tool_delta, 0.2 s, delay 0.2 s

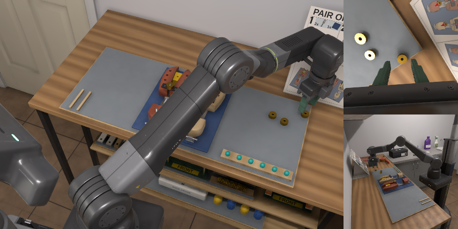R 440 927 786, -1 100 0, 82 1 58, 43. Base. Camera 993, 0 78 63, 100 0 0

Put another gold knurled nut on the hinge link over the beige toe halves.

R497504501499500495500
